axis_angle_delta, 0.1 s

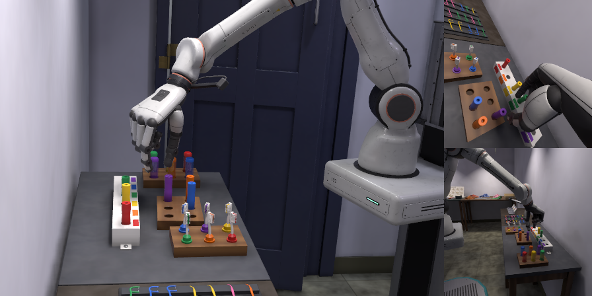R 640 -177 127, 1 0 -100, 92 39 1, 25, tips 21 34 177, 22 99 178, 9 62 102, -14 58 91, -31 55 83. Base. Camera 1148 1167 588, -43 -86 -28, -90 44 6

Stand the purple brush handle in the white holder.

position: -2.2 0.5 -0.7; rotation: 0.24 0.95 0.21 0.8; gripper: 2.5; thumb: 0.0 -0.1 0.0; index: 0.0 -0.1 0.0; middle: 0.0 0.0 0.2; ring: 0.0 0.0 0.2; little: 0.0 0.0 0.1
base: 0.0 0.0 0.0
